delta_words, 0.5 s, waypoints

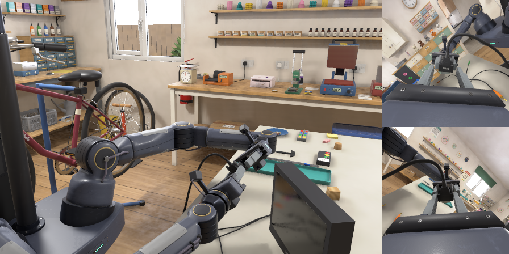R 127 395 824, 45 -13 89, 61 -68 -41, 39. L 148 392 857, -53 6 -85, -60 68 42, 56. Camera 1358, 0 29 96, 100 0 0

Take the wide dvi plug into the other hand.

R right 7 down 6 near 5 tipnear 2 cw 5 tipright 3 close 10 L left 8 up 39 away 47 tipaway 10 ccw 13 tipright 7
